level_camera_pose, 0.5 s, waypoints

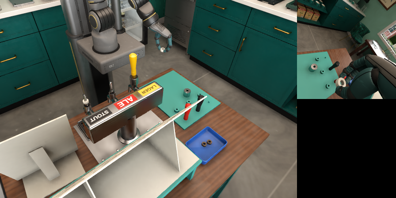R 68 456 763, 0 100 0, 90 0 -43, 14, tips 13 26 104, 20 53 106, 6 52 105. Base. Camera 747, 1 71 71, 100 -2 0
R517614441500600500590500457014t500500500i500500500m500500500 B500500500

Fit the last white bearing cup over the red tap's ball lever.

R492595414500600500588500452000t501508498i499496499m500496499
